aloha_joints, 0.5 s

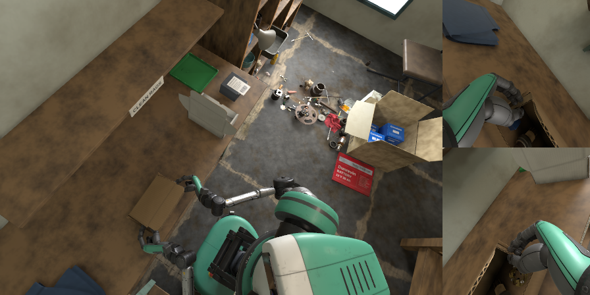R joints 9 30 -41 124 -27 -72 149, 494 -107 907, 78 48 -40, 42 -88 -24, 0, tips 18 37 124, 25 50 125, 7 53 125, -10 43 56, -22 42 51. L joints 11 33 -42 125 -25 -71 150, 491 105 912, 76 -51 -39, -45 -86 24, 10, tips 14 -35 125, 24 -58 124, 7 -62 127, -10 -43 56, -22 -42 51. Torso joints 279. Base. Camera 314 63 1965, 10 -38 -92, -84 -52 13
[0.185, 0.582, -0.734, 2.189, -0.438, -1.244, 2.613, 0.10, 0.014, -0.035, 0.125, 0.024, -0.058, 0.124, 0.007, -0.062, 0.127, -0.010, -0.043, 0.056, -0.022, -0.042, 0.051, 0.164, 0.532, -0.714, 2.163, -0.479, -1.255, 2.598, 0.00, 0.018, 0.037, 0.124, 0.025, 0.050, 0.125, 0.007, 0.053, 0.125, -0.010, 0.043, 0.056, -0.022, 0.042, 0.051, 0.279, 0.000, 0.000, 0.000]

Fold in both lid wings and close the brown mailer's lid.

[0.099, 0.616, -0.740, 2.299, -0.488, -1.287, 2.619, 0.74, 0.015, -0.003, 0.124, 0.024, -0.092, 0.125, 0.007, -0.089, 0.125, -0.010, -0.042, 0.064, -0.021, -0.039, 0.057, 0.163, 0.545, -0.709, 2.162, -0.446, -1.230, 2.593, 0.00, 0.021, 0.071, 0.107, 0.021, 0.039, 0.120, 0.004, 0.033, 0.113, -0.011, 0.043, 0.056, -0.021, 0.042, 0.051, 0.279, 0.000, 0.000, 0.000]
